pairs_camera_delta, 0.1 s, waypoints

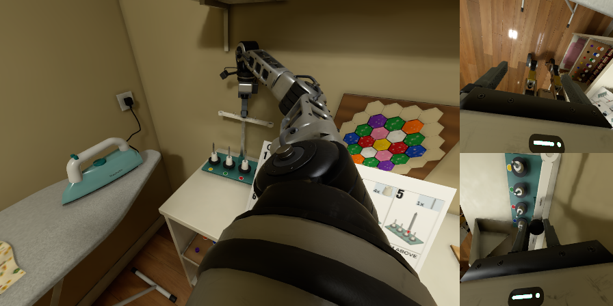R 58 -165 689, 0 81 58, 12 -58 81, 28. L -334 240 51, 0 81 58, 41 -53 74, 110. Base. Head -66 35. Camera 536, 0 -81 -58

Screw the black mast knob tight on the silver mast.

R: position x=+0 y=+0 z=+0 rotation rx=+0.0 ry=+6.5 rz=+4.7 grip=-28 | L: position x=+0 y=+0 z=+0 | base forward=+0 left=+0 turn_left=+0.0 | head pan=+0.1 tilt=+0.0
